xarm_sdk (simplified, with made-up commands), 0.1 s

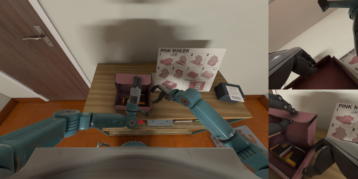R 431 -120 841, -4 55 -84, 100 4 -2, 71, tips 15 4 124, 21 91 125, 4 89 125. L 466 -25 958, 99 -17 -4, -5 -1 -100, 0, tips 14 -42 122, 20 -55 126, 0 -58 127. Base. Head 0 56. Camera 134 1 1357, 56 0 -83, 0 -100 0
right.set_servo_cartesian([431.2, -120.3, 840.5, -178.6, -33.3, 91.3])
right.set_gripper_position(628)
right.move_thumb(15.2, 4.3, 124.1)
right.move_index(20.7, 91.3, 125.0)
right.move_middle(4.0, 89.1, 125.0)
left.set_servo_cartesian([466.1, -25.3, 958.1, -92.5, -1.2, -99.5])
left.set_gripper_position(0)
left.move_thumb(14.1, -41.7, 122.4)
left.move_index(20.4, -54.9, 126.2)
left.move_middle(0.5, -57.8, 126.9)
base.move(0.0, 0.0, 0.0)
head.move(0.1, 56.1)

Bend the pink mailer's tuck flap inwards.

right.set_servo_cartesian([429.3, -120.0, 833.1, -176.5, -32.9, 90.5])
right.set_gripper_position(589)
right.move_thumb(15.1, 4.4, 124.5)
right.move_index(19.7, 82.1, 125.1)
right.move_middle(4.0, 89.3, 125.0)
left.set_servo_cartesian([469.0, -26.4, 945.0, -95.1, -1.2, -99.6])
left.move_thumb(18.9, -67.7, 108.1)
left.move_index(19.1, -30.3, 114.1)
left.move_middle(4.7, -40.3, 118.8)
base.move(0.0, -0.1, 0.0)
head.move(0.1, 56.0)
